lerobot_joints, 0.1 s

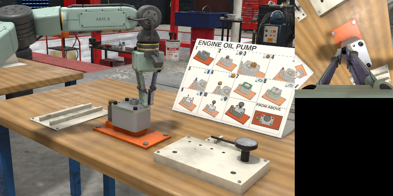R joints -64 107 91 80 -108 -92 -105, 763 221 119, -1 -1 -100, -100 3 1, 11. Torso joints 617. Base. Camera 334 -716 420, 40 87 -28, 91 -41 1
{"j1.pos": -63.6, "j2.pos": 107.2, "j3.pos": 91.0, "j4.pos": 80.0, "j5.pos": -107.6, "j6.pos": -92.3, "j7.pos": -105.0, "grip.pos": 9, "t1.pos": 617.5, "forward.pos": 0.0, "left.pos": 0.0, "turn_left.pos": 0.0}

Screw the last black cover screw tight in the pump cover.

{"j1.pos": -63.8, "j2.pos": 105.4, "j3.pos": 88.7, "j4.pos": 80.1, "j5.pos": -105.5, "j6.pos": -93.6, "j7.pos": -75.9, "grip.pos": 5, "t1.pos": 616.9, "forward.pos": 0.0, "left.pos": 0.0, "turn_left.pos": 0.0}
